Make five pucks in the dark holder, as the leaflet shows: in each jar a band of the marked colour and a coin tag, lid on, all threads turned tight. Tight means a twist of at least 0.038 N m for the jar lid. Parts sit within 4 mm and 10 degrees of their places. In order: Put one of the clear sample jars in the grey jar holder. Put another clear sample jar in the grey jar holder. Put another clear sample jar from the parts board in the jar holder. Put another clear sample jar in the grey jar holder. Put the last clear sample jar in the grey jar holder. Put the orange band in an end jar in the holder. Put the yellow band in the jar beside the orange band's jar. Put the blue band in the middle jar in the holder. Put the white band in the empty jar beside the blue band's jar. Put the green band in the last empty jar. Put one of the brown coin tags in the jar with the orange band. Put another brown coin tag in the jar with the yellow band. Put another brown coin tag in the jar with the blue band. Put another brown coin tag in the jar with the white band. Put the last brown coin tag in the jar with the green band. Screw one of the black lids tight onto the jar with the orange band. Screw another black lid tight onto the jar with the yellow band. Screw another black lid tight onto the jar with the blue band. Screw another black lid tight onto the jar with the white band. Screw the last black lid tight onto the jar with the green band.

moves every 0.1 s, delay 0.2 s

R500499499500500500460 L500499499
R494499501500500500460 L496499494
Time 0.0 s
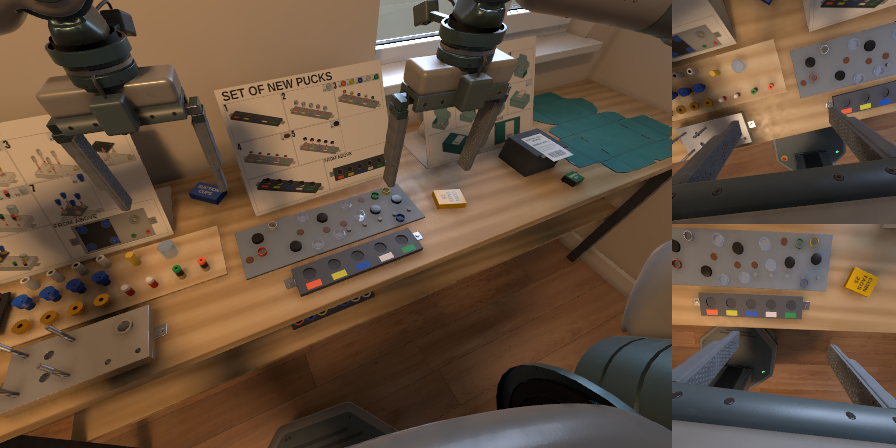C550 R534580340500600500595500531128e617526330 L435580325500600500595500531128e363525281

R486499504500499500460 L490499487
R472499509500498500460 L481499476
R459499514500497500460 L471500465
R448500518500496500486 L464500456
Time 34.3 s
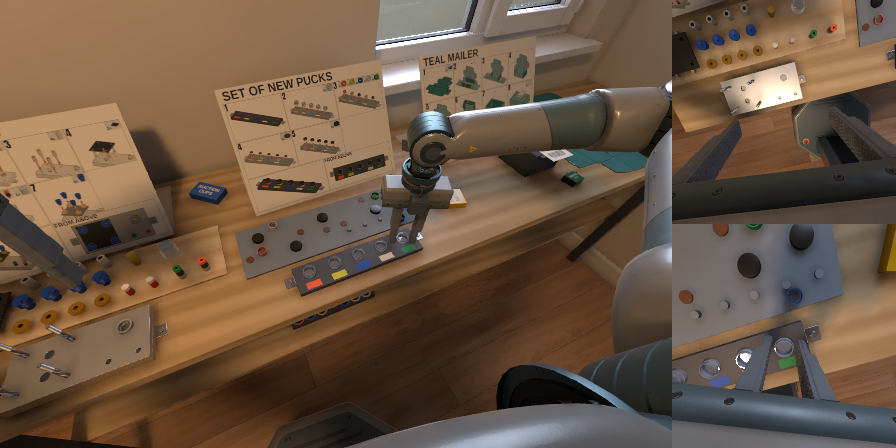C550 R535637350500600500600500497035e617552335 L402579283500600500595500531128e337533233

R461478495500500500495e466486523
R444486493e449488532
R434493493500500500500
R430497492
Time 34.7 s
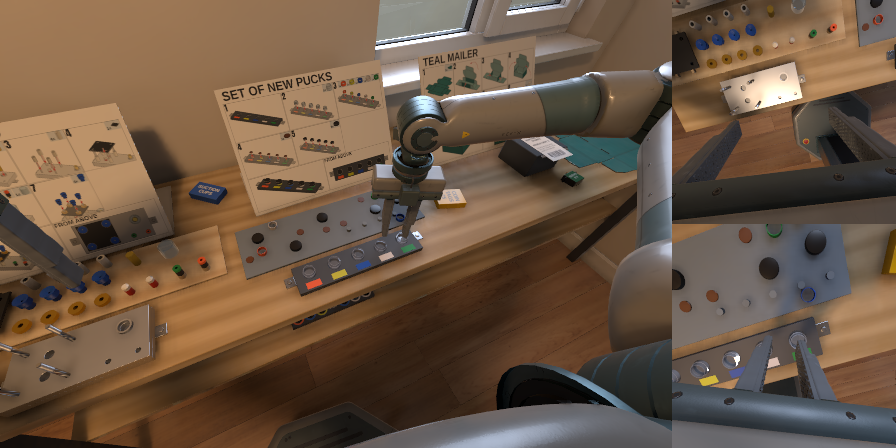C550 R529630349500600500600500497035e612548338 L402579283500600500595500531128e337533233

R429498491
R429499491
R429499491e427499521
R429499491e427499516
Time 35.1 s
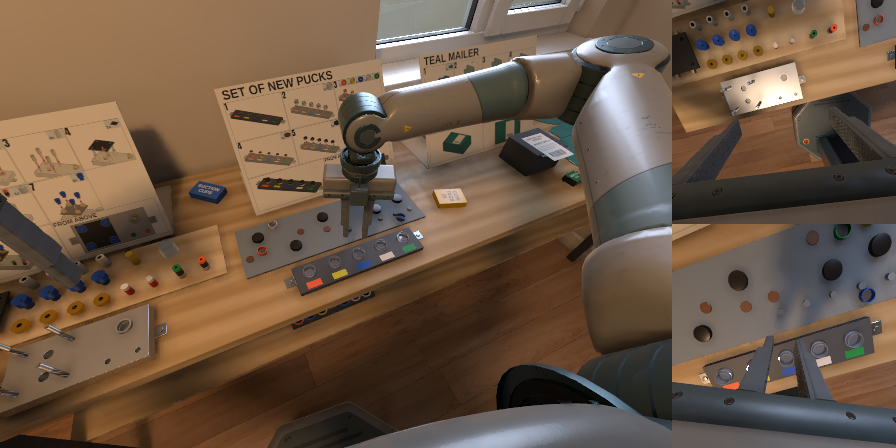C550 R507628346501600500600499497030e590546349 L402579283500600500595500531128e337533233

R429499491e427499511
R430500491
R431499492
R436503492
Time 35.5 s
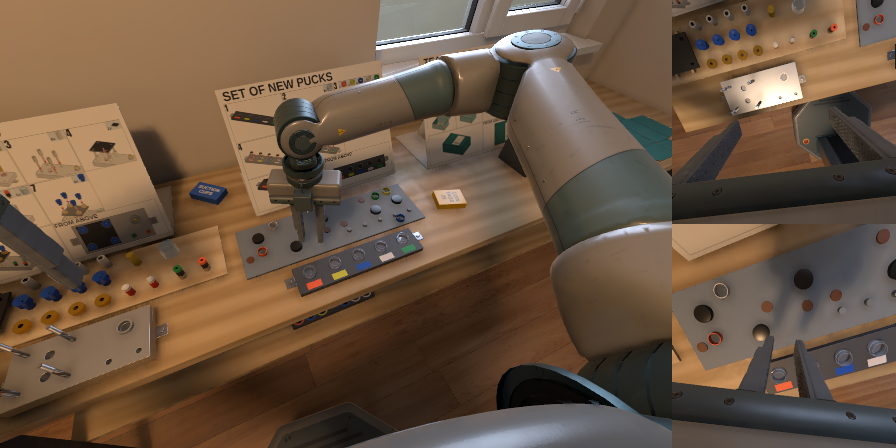C550 R480629343501600500600499497030e565546355 L402579283500600500595500531128e337532233

R444508493
R461513495
R477516498 L502499499
R491513499
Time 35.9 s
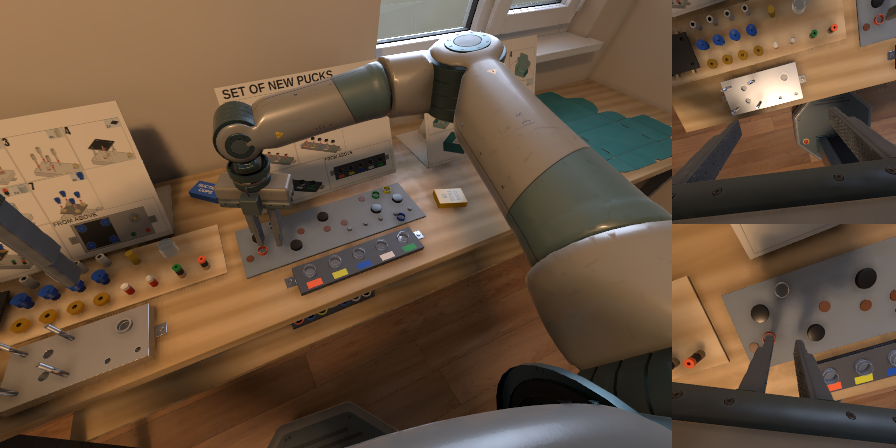C550 R458630340501600500600499497030e543547355 L402579283500600500595500531128e338532233

hold
hold
hold
R501499499
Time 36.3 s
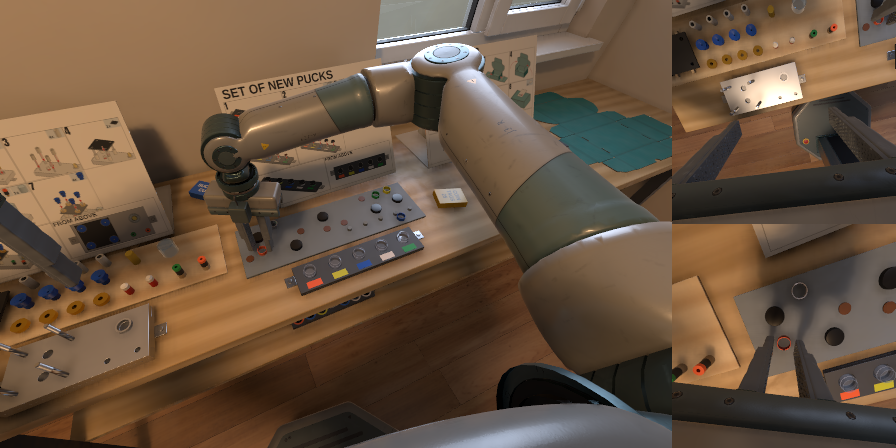C550 R454634340500600500600500497030e537550354 L402579283500600500595500531128e337532233

hold
R501501499
R501504499
R501506499
R501507499
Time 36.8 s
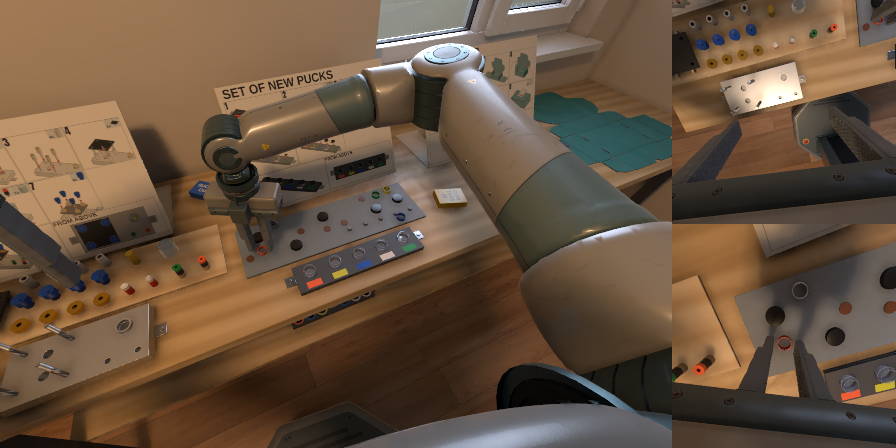C550 R454634340500600500600500497030e537550354 L402579283500600500595500531128e337532233

R501505500
hold
hold
hold
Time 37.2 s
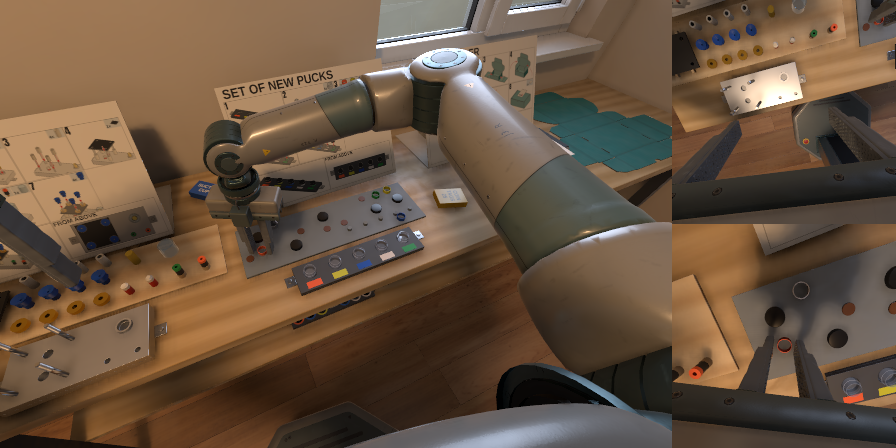C550 R454636340500600500600500497030e537552354 L402579283500600500595500531128e337532233

R501499499500500500483
hold
hold
hold
R501499499500500500491
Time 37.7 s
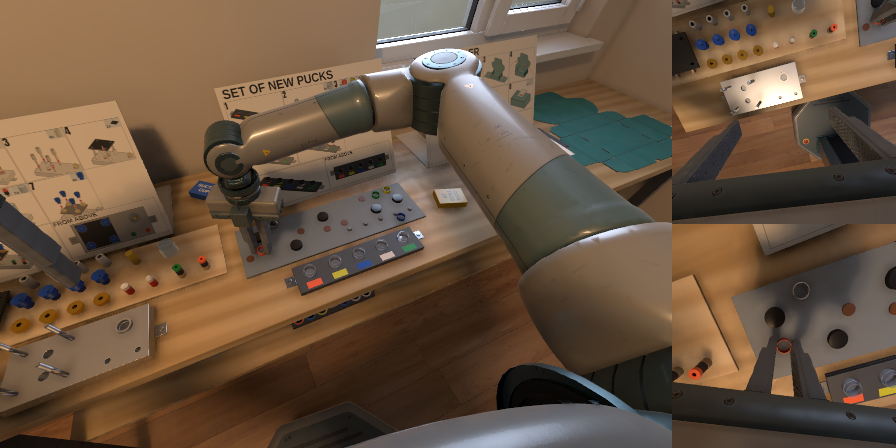C550 R454636340500600500600500497020e537552354 L402579283500600500595500531128e337532233

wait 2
R502490499
R506481497
R518473491
R532472483
R546478477e540483503
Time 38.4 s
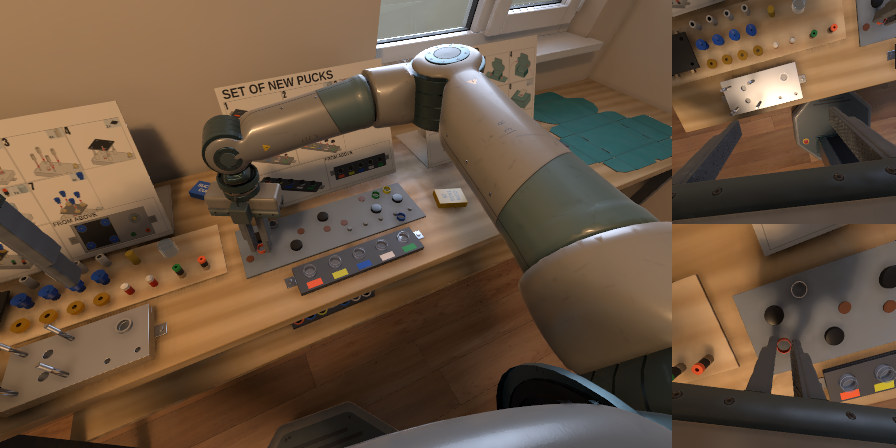C550 R455633339500600500600500497020e537551354 L402579283500600500595500531128e338532233

R555488472e545488502
R556497472
R551504474
R537509480
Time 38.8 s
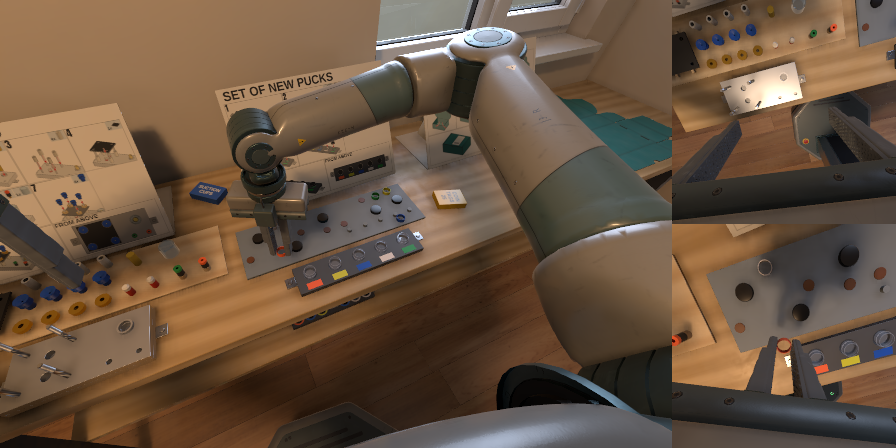C550 R470627332499600501600501497020e549546355 L402580283500600500595500531128e337533233

R523513487
R512511493
R505506497500500500500
hold
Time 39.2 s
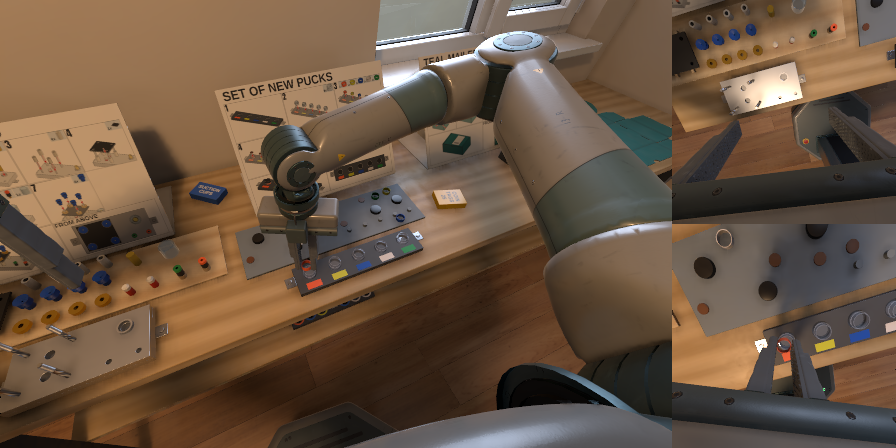C550 R482630326500600500600500497020e559547355 L402580283500600500595500531128e337533233

hold
hold
R501501499
R501502499
R501503499
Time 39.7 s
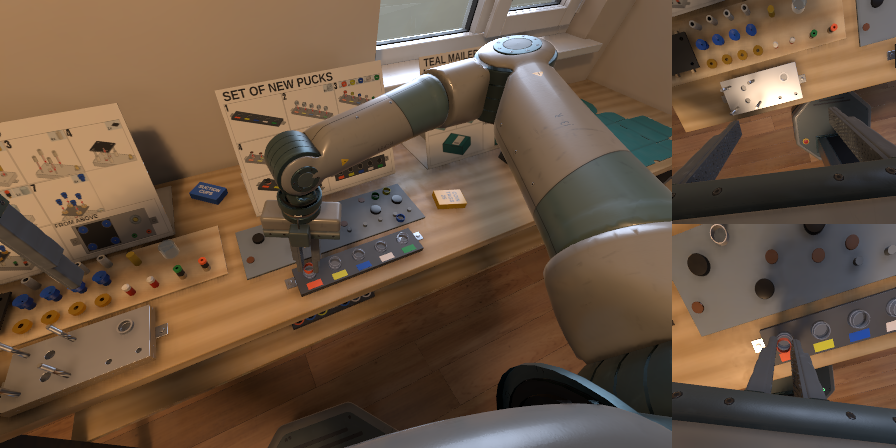C550 R482632326500600500600500497020e560548355 L402580283500600500595500531128e337533233

R501504500
hold
hold
hold
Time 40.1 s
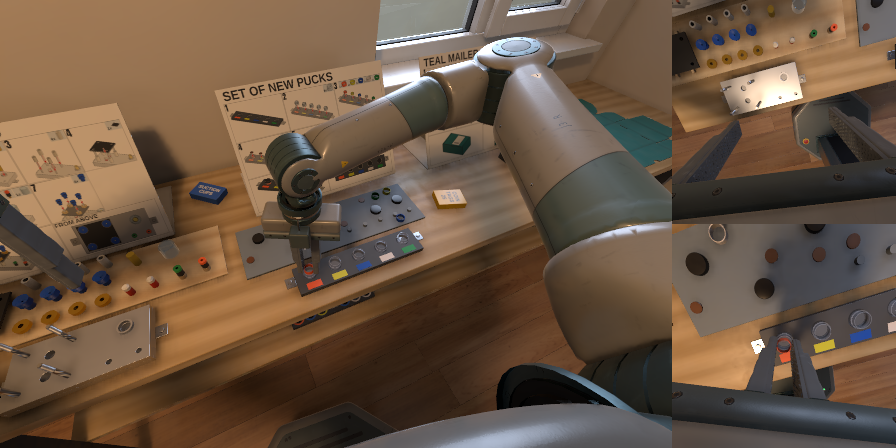C550 R482633326500600500600500497020e560549355 L402580283500600500595500531128e337533233

R502499499
R502497499
hold
R501498500
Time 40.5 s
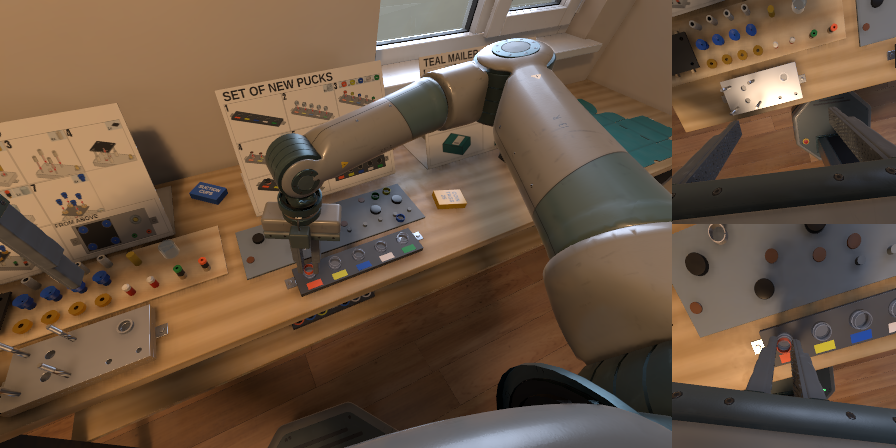C550 R482633326500600500600500497020e560549356 L402580283500600500595500531128e337533233

R501500500
R501502500
hold
hold
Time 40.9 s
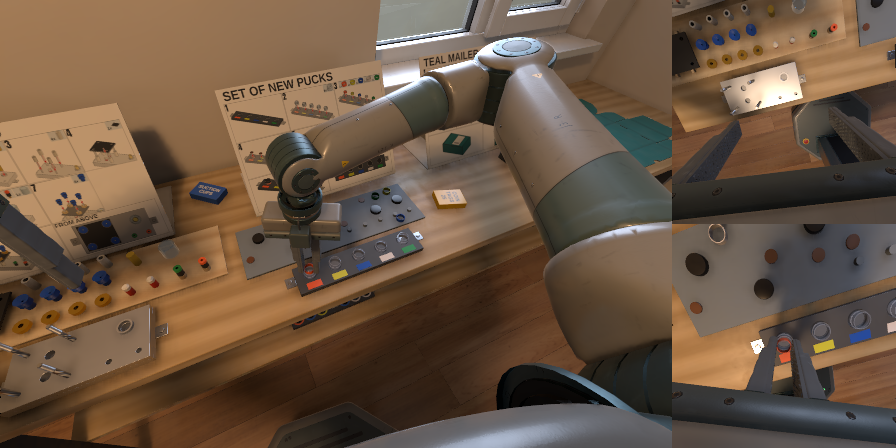C550 R483632326500600500600500497020e560549355 L402580283500600500595500531128e337533233

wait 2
R501501499
R501503499
hold
R501501500500500500510
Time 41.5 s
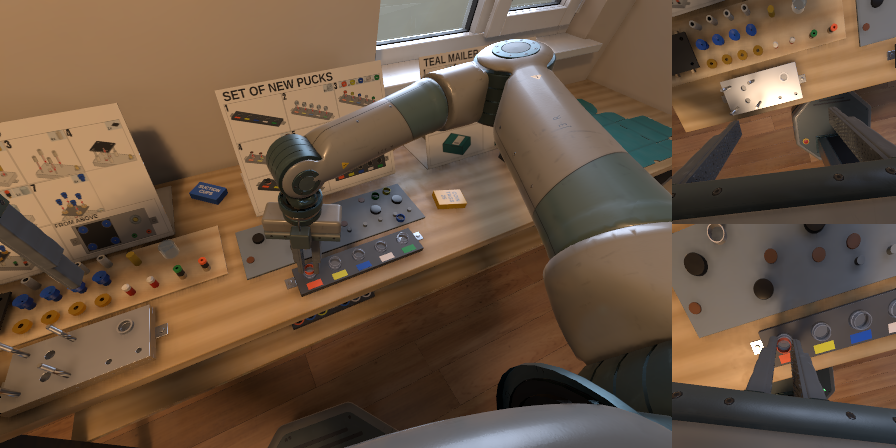C550 R483633326500600500600500497020e560549355 L402580283500600500595500531128e337533233

R501499500500500500508
hold
hold
hold
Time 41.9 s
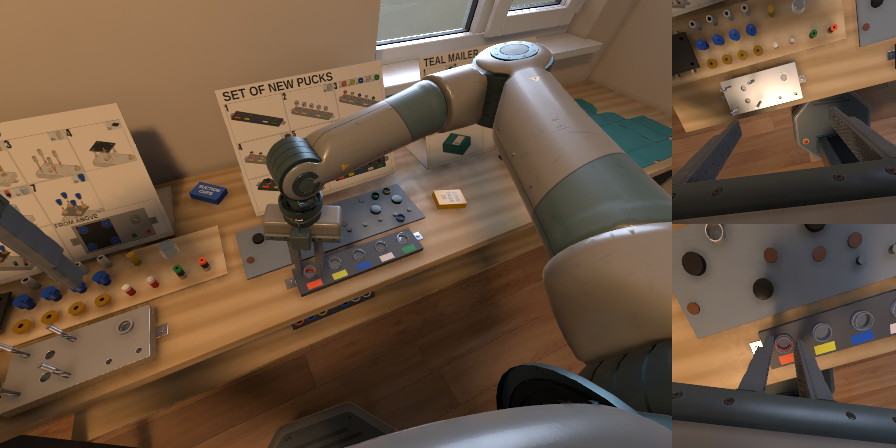C550 R483634326500600500600500497028e560550355 L402580283500600500595500531128e337533233

hold
R503491502500499500500
R507484508500497500500
R517484521500494500500
R528489535500491500497e538490494
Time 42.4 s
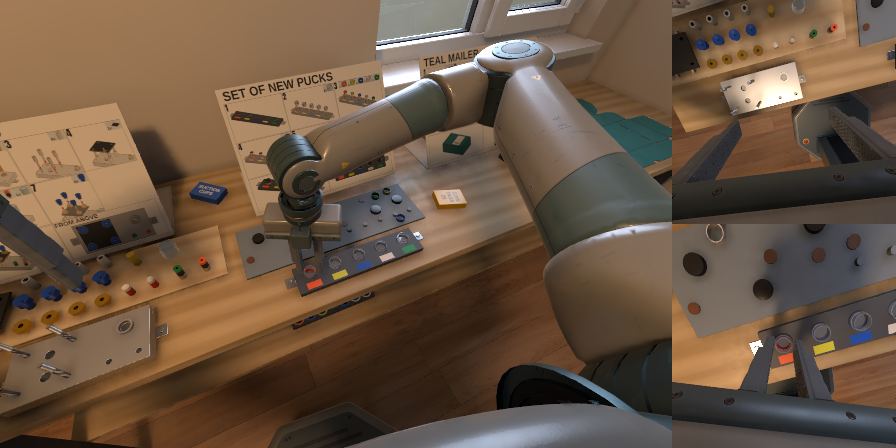C550 R483632326500600500600500498028e561550355 L402580283500600500595500531128e337533233

R537494546500489500500
R541497552500488501500
R542498554500487500500
R542499555501487500500
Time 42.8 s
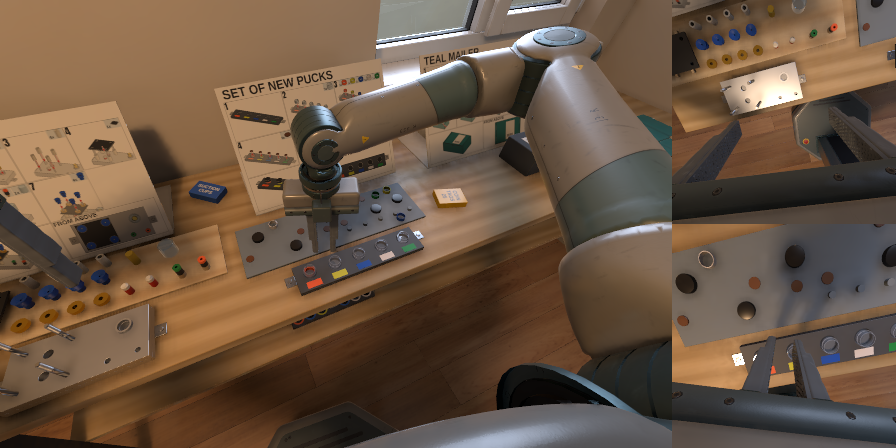C550 R492628338500600500600500508025e572545354 L402579283500600500595500531128e337532233

R542499555501487500500e538500488
R543499556501487500500
R543499556501487500500
R543500555501487500500
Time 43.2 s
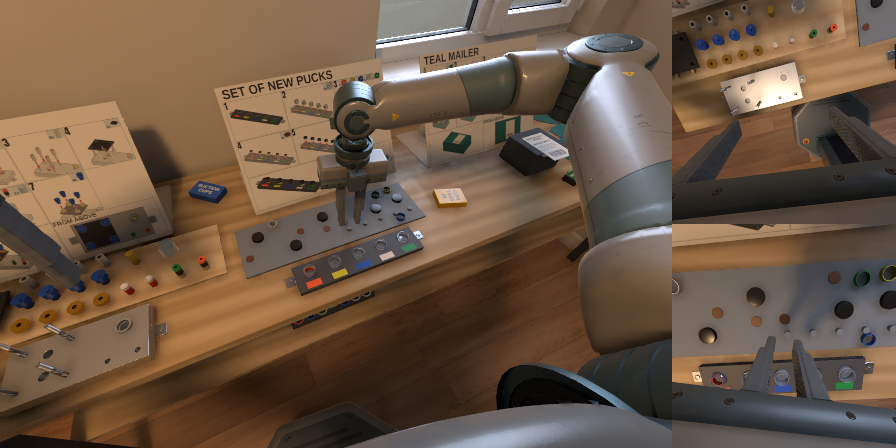C550 R505628357500600499597501524025e588546350 L402579283500600500595500531128e337533233

R542500555501487500500
R542500554501487499500
R539503549501488499500
R533508542501489499500e503504499
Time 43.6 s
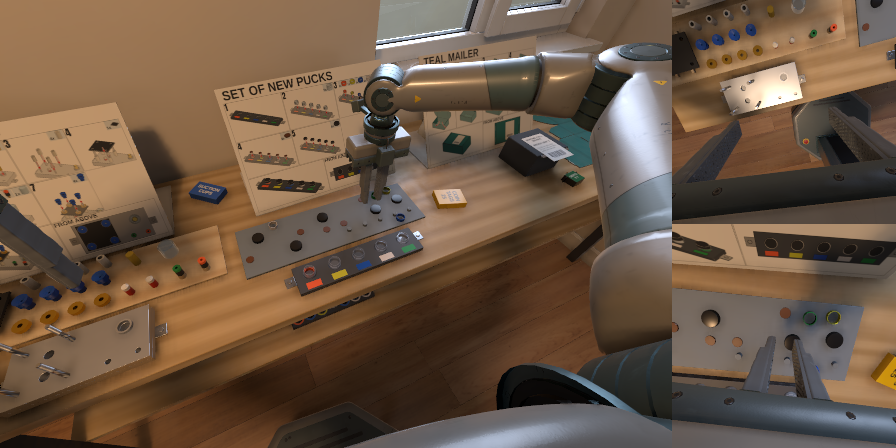C550 R519628377499600499592501538025e597547346 L402579283500600500595500531128e337533232

R523513530
R514516518501496500500
R506513507501498500500
hold
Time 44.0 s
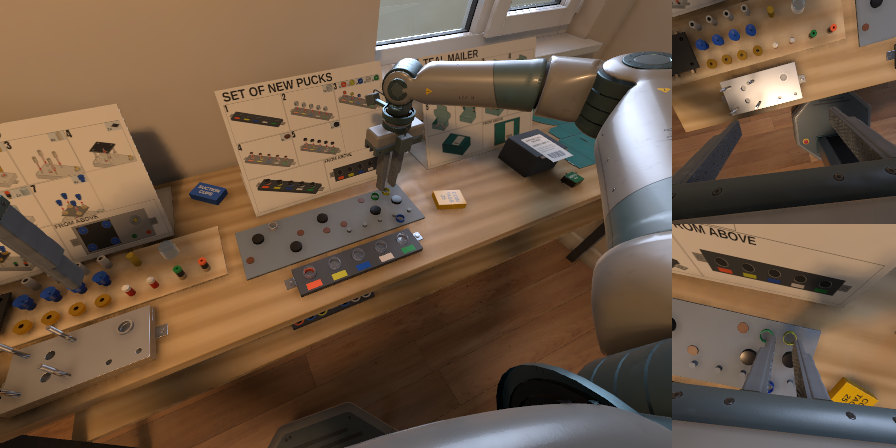C550 R529632391500600499588501548025e600550345 L402580283500600500595500531128e337533232

R501501500
hold
hold
hold
R500502499
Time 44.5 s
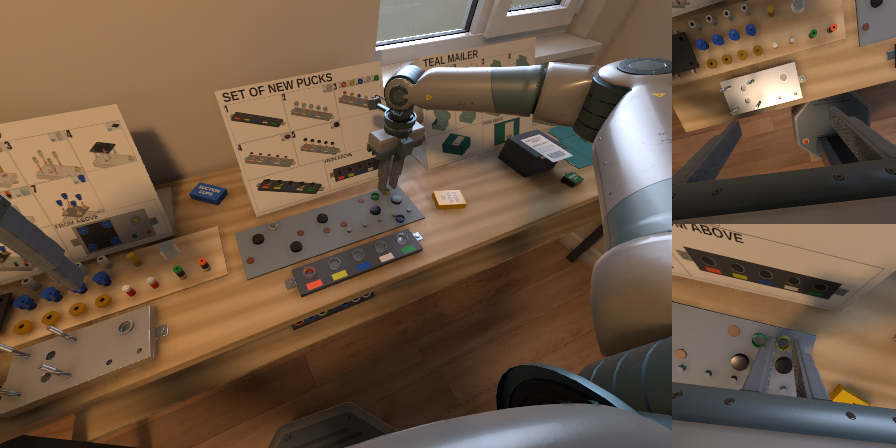C550 R530635392500600500587500550025e600551345 L402580282500600500595500531128e337533232

R500505499
R500507499
R500506499
R500504499
hold
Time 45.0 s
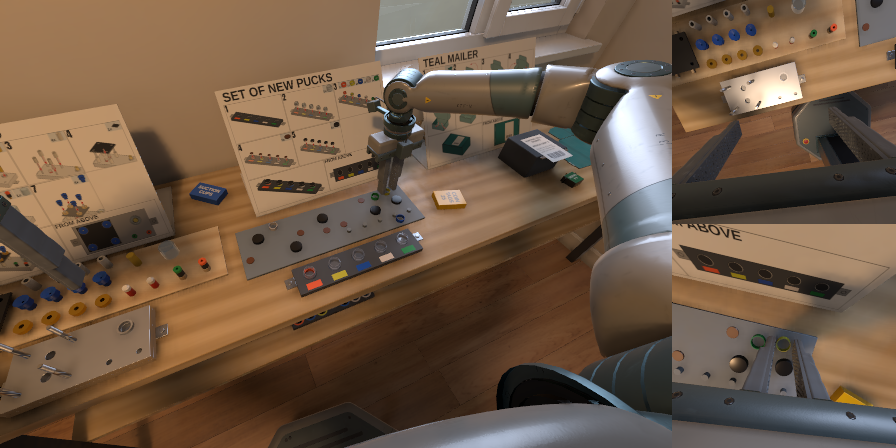C550 R530637392500600500587500550025e600552345 L402580283500600500595500531128e337533232

hold
R500499499500500500487
hold
hold
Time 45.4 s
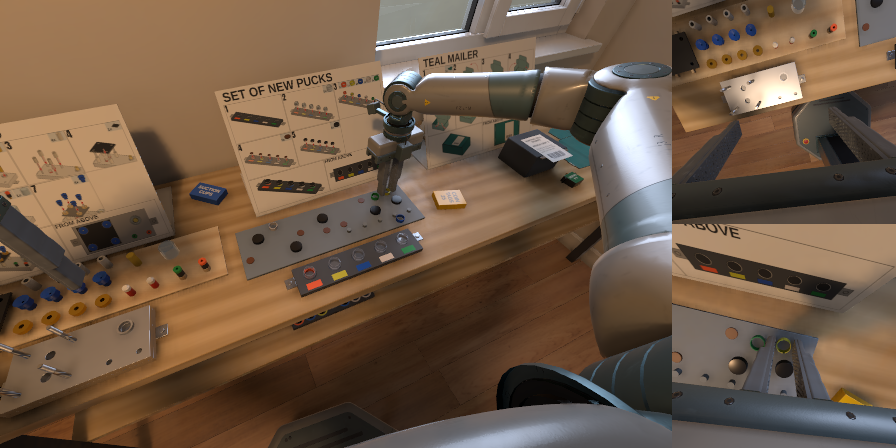C550 R530638392500600500587500550025e600553345 L402580283500600500595500531128e337533232

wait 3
R500489498
R498480495
R491472482
R482472467
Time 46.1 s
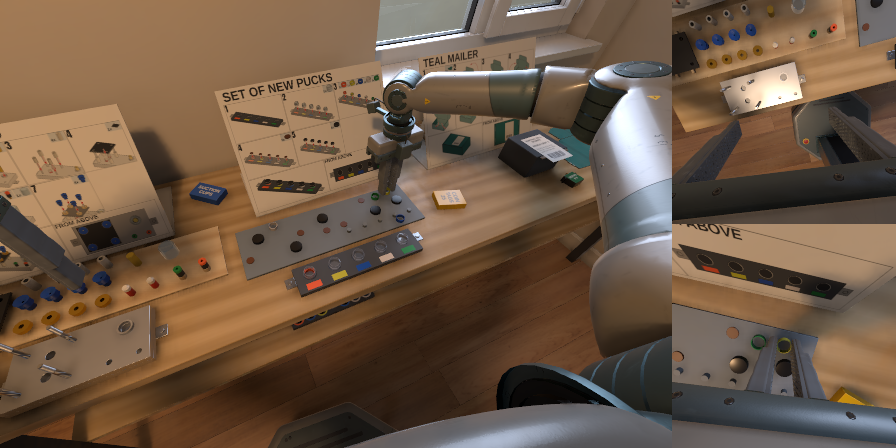C550 R530636392500600500587500549021e600552345 L402580282500600500595500531128e337533232

R473480453
R468489444e493493503
R465496440e486493506
R464498438
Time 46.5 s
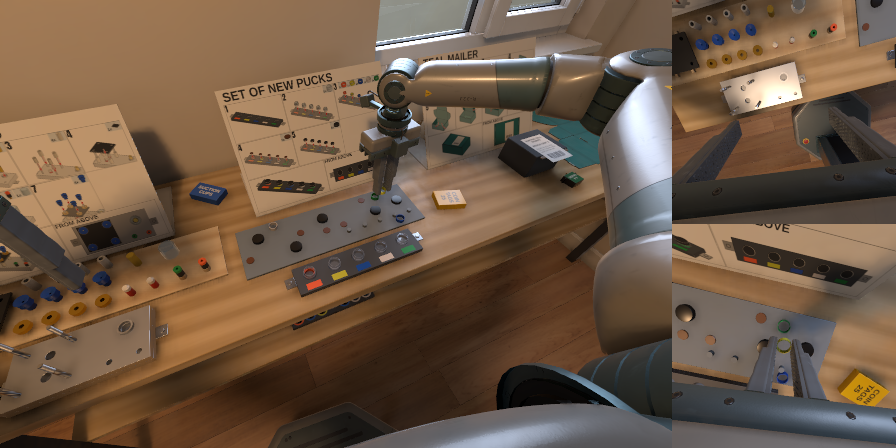C550 R524628381500600501587500549021e601548345 L402580283500600500595500531128e337533232

R464499438
R464499437
R465500437
R465500438
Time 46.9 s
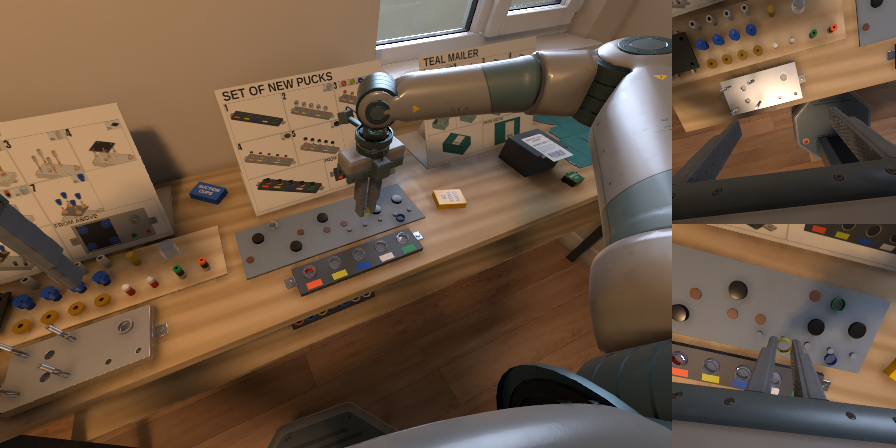C550 R512627360500600501587500549021e596546347 L402580283500600500595500531128e337533233

R467501442
R471503449e461500511
R479509463
R487512477
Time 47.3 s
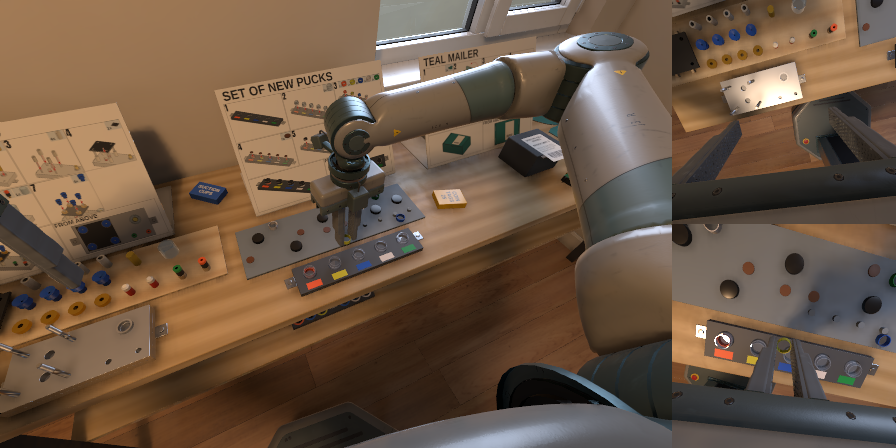C550 R500627340500600501587500549021e585546351 L402580283500600500595500531128e337533233

R494510488
hold
hold
hold
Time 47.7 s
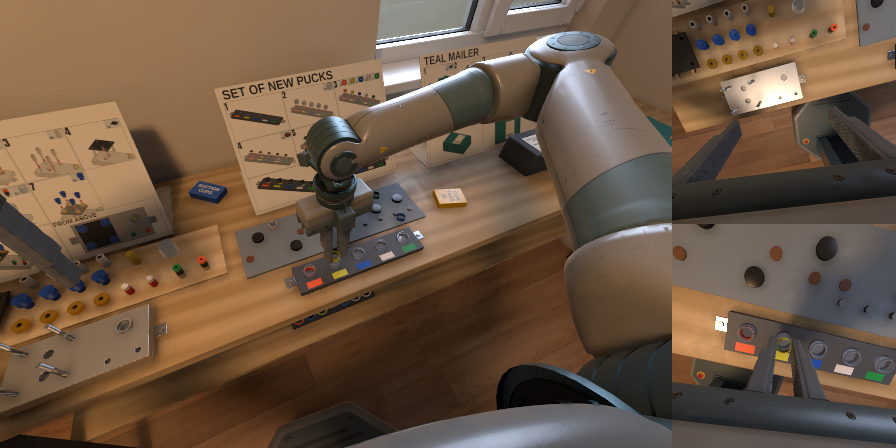C550 R496630332500600500587500549021e577546353 L402579283500600500595500531128e337533233

R501500499
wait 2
R501501500
R501502500
R501503500
R501504499
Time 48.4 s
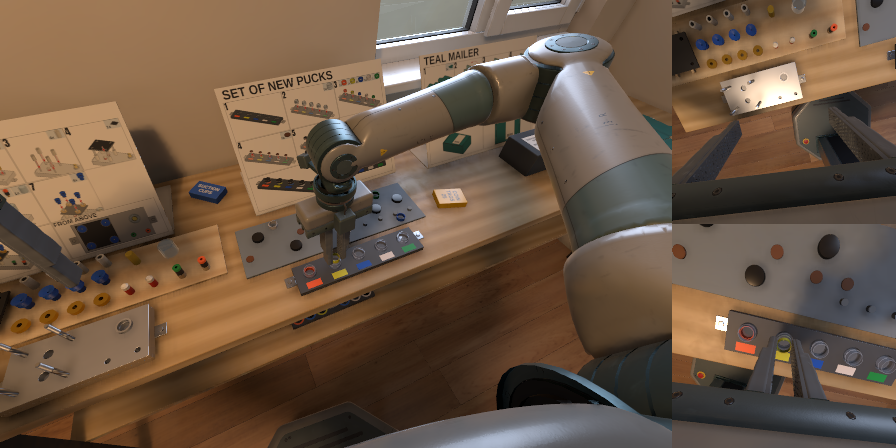C550 R496631332500600500587500550021e577547353 L402579283500600500595500531128e337533233

hold
hold
hold
hold
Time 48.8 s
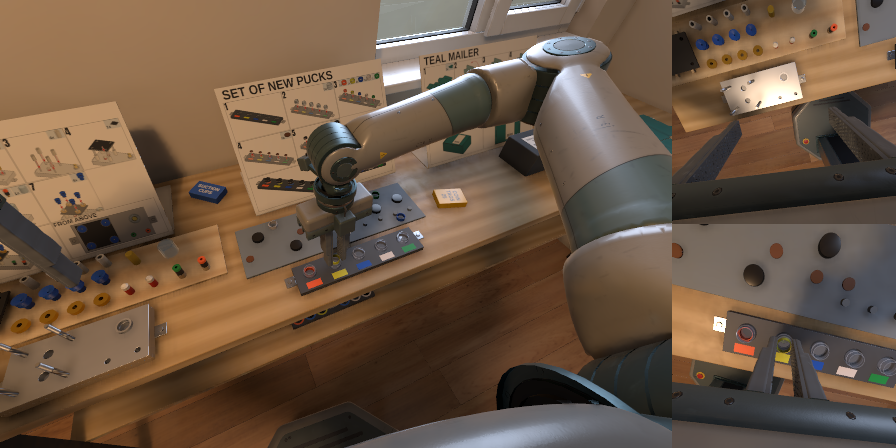C550 R496632332500600500587500549021e577548353 L402579283500600500595500531128e337533233

R500501500
R500502500
hold
R501501499501500500510
R501500499501500500508
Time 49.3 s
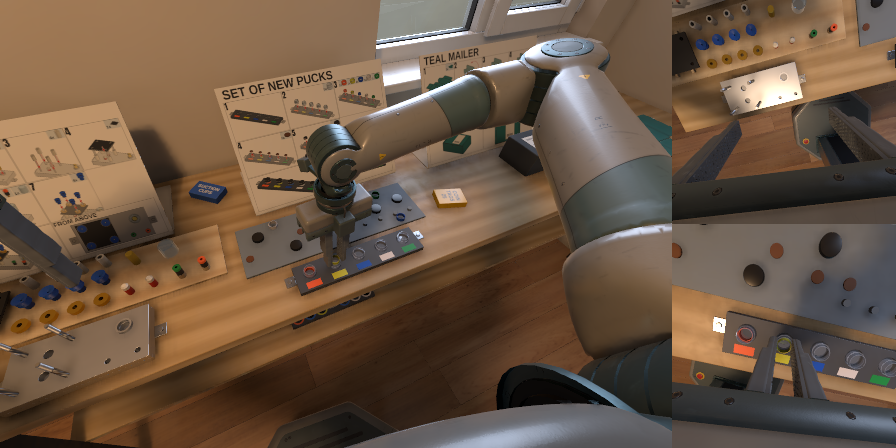C550 R496633332500600500587500550021e576548353 L402579283500600500595500531128e337533233

hold
hold
hold
hold
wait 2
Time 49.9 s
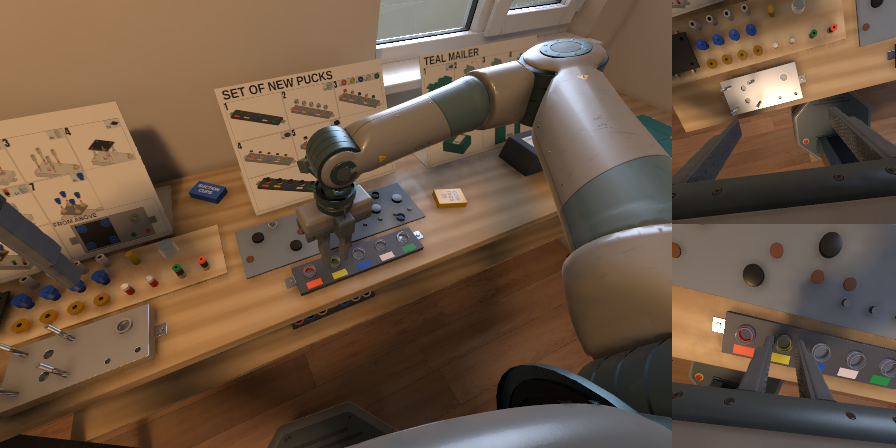C550 R496633332500600500587500550031e576548353 L402579283500600500595500531128e337533233

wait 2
R503491502
R508484505500499500500
R520483515500498500500
R533488525500497500503
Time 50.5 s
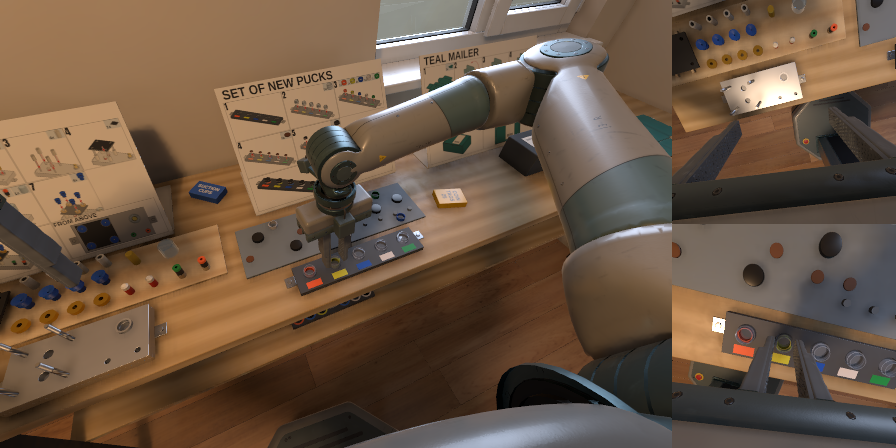C550 R496633332500600500587500550029e576548353 L402579283500600500595500531128e337533233

R543494535500496500500
R549497539500495500500e552499481
R551499541500495500500e549498479
R552499542500495500500
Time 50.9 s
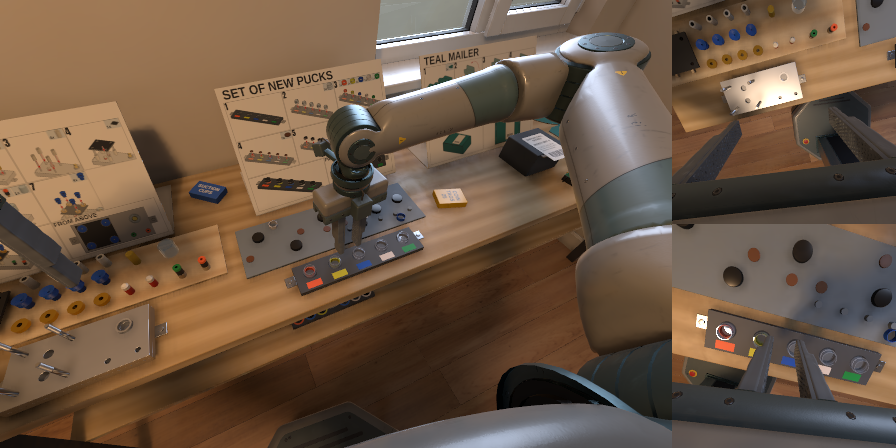C550 R503628338500600501586500552032e588546350 L402579283500600500595500531128e337533233

R552500542500495500500
R551500542500496500500
R546504537501496500500
R539508531501496499500
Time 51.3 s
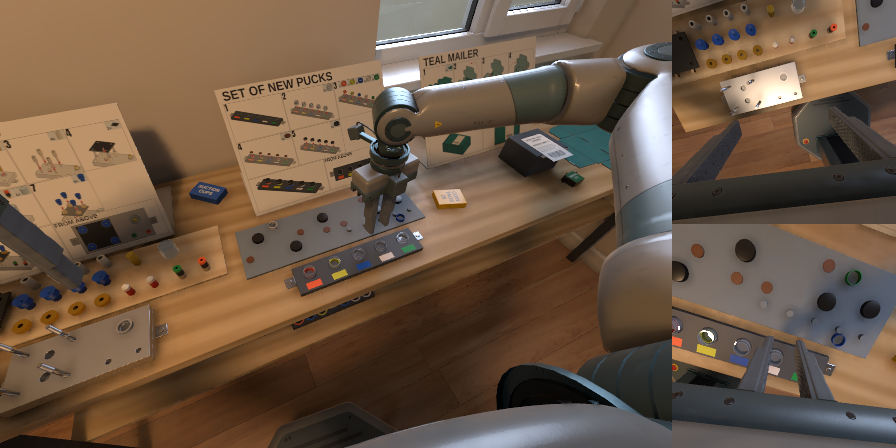C550 R521629354499600500582501557032e605546343 L402580283500600500595500531128e337533233

R527513521
R516515513
R507512505
hold
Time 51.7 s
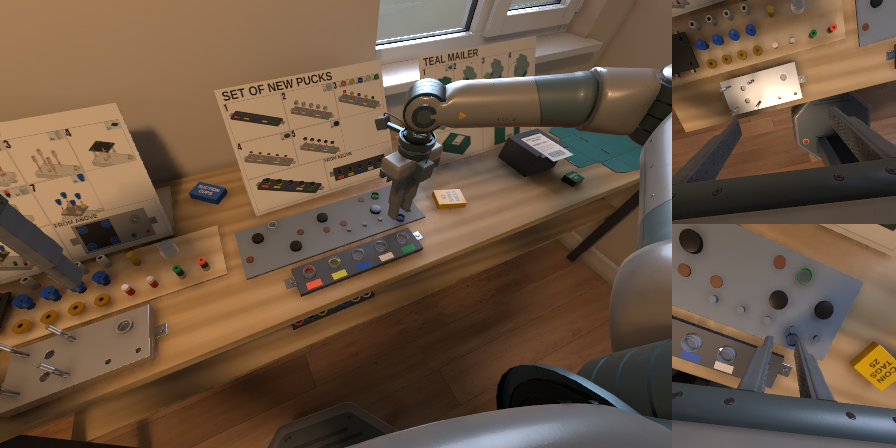C550 R535631366500600500579500561032e614549337 L402579283500600500595500531128e337533233

hold
hold
R501502499
R501506499
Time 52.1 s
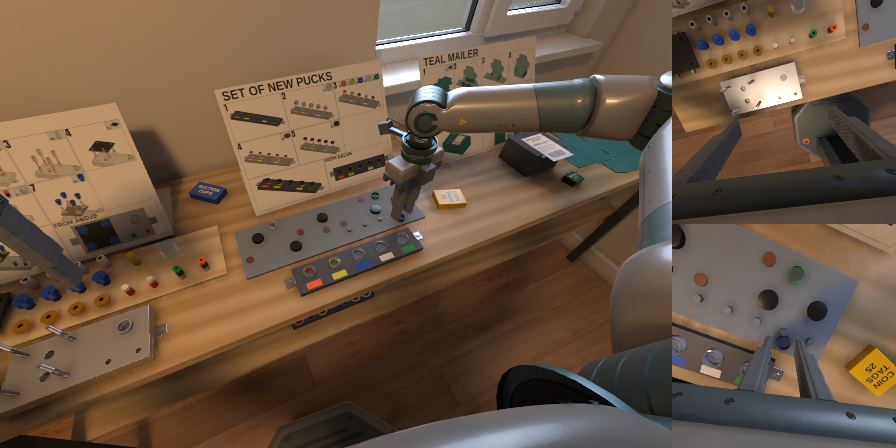C550 R537634367500600500579500561032e615550337 L402579283500600500595500531128e337533233

R501507499
R500507499e497501502
Re497499502
hold
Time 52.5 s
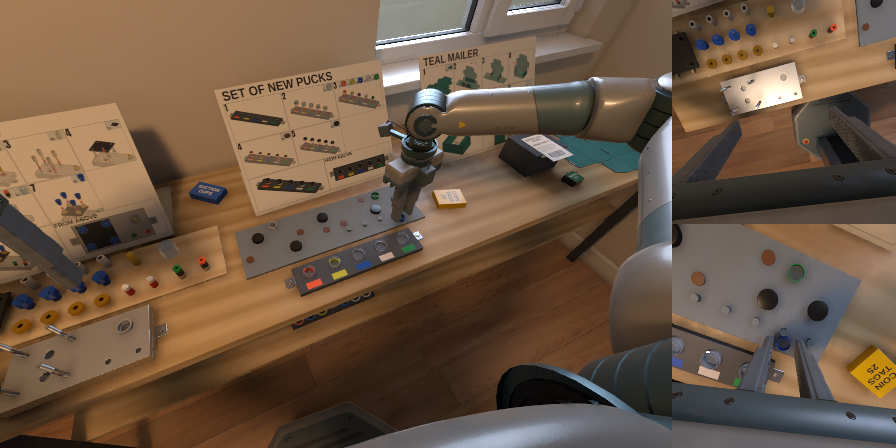C550 R537636367500600500579500561032e615551337 L402579283500600500595500531128e337533233

R500499500
hold
R500499500500500500481
hold
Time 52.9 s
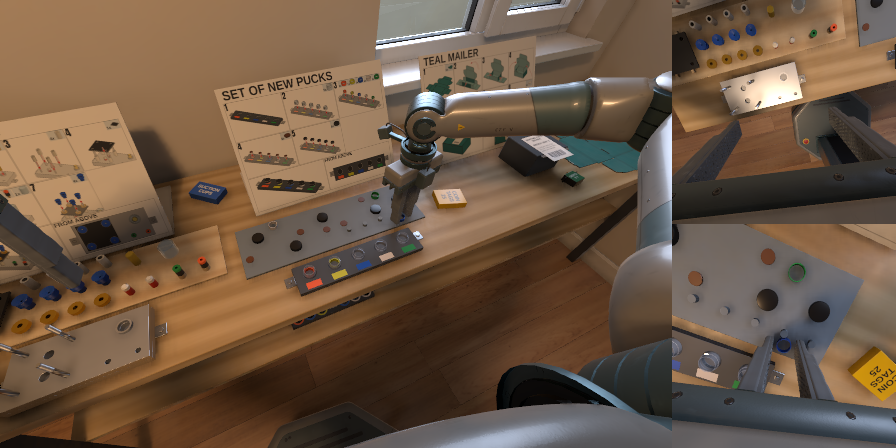C550 R537637367500600500579500561032e614551337 L402579283500600500595500531128e337533233

R500499499
hold
hold
R501499499500500500490
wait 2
R499490499
R497481496
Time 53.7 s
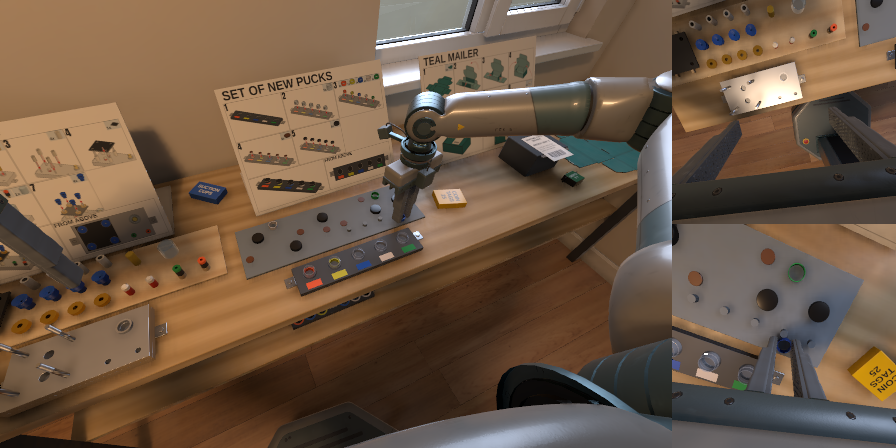C550 R537637367500600500579500561020e614551337 L402579283500600500595500531128e337533233

R488473487
R478472476
R467479465
R460488458e472492517
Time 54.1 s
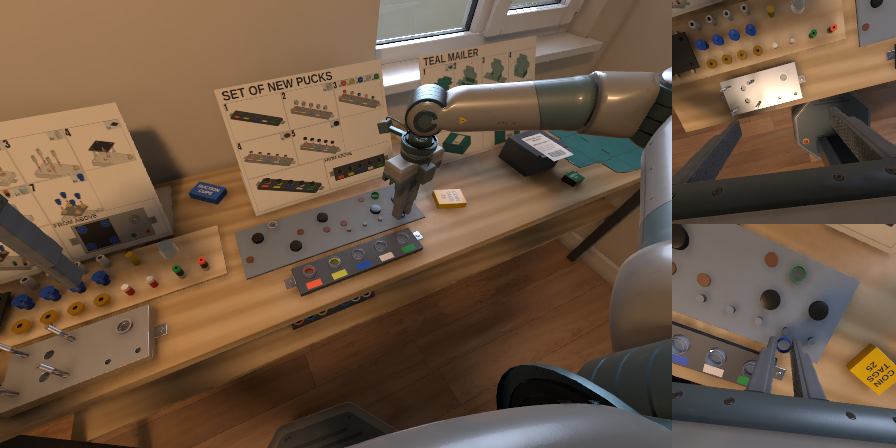C550 R536633367500600500579500561020e614549337 L402579283500600500595500531128e337533233

R456496453e467495520
R455499452e464496521
R459501455e462499520
R465504461e465500517
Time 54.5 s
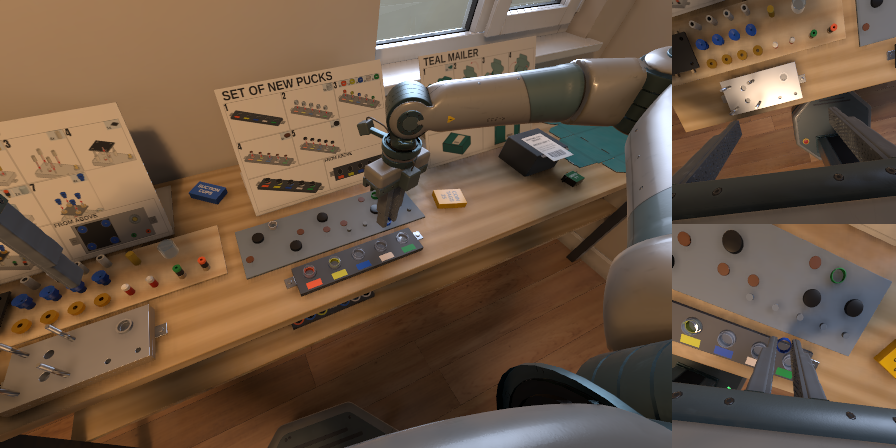C550 R525627355501600501579499561020e606546342 L402579283500600500595500531128e337533233

R475508472e472506513
R485512483e484508508
R493510491
hold
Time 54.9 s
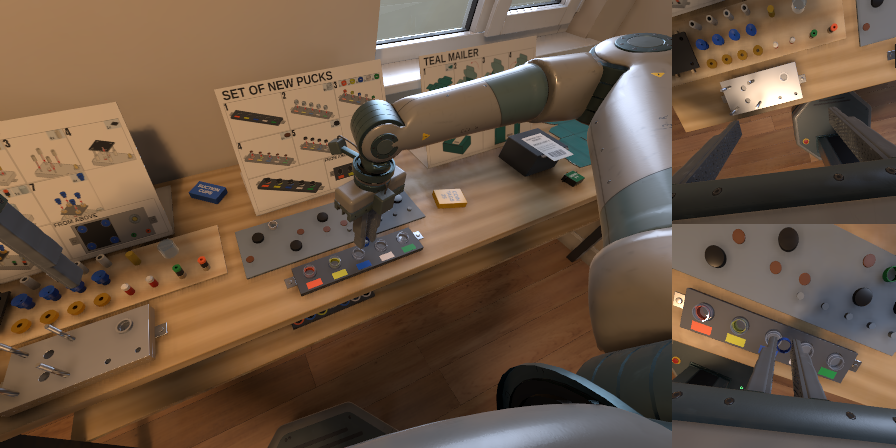C550 R511628340501600501579499561020e594545348 L402579283500600500595500531128e337533233

R500501499500500501500
hold
hold
hold
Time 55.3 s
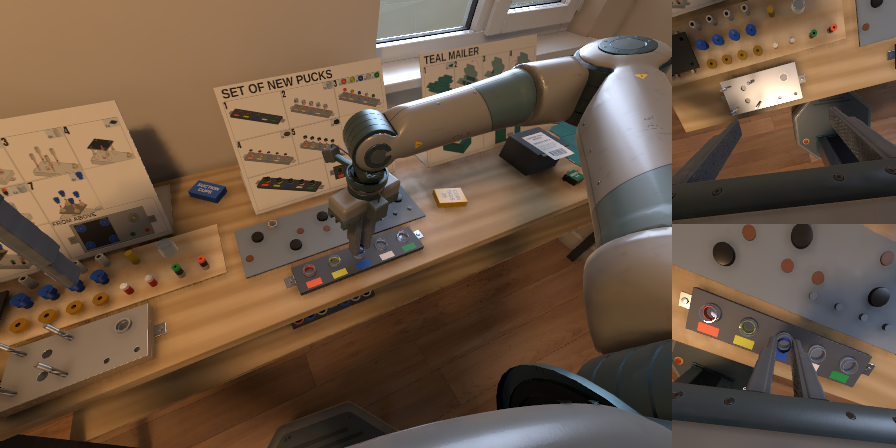C550 R509630338500600500579500561020e592546349 L402578283500600500595500531128e337532233

R500500499
R500502499
R500503499
R501504500
R501503500
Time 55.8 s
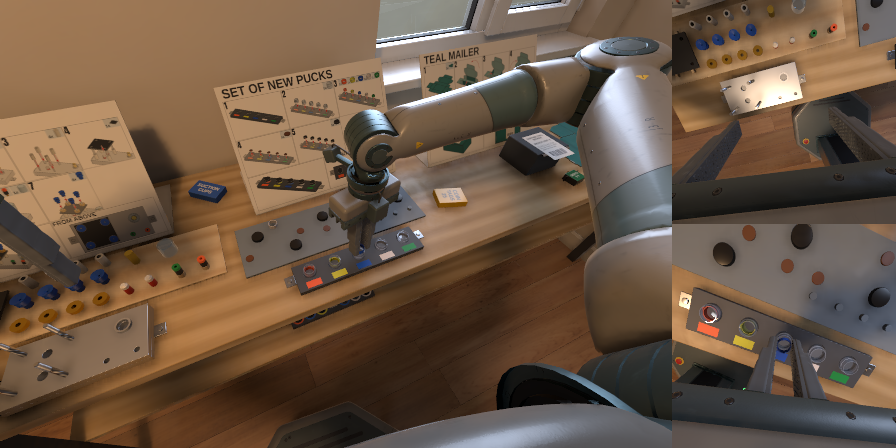C550 R509630338500600500579500561020e592546349 L402578283500600500595500531128e337532233

hold
hold
hold
R501501499
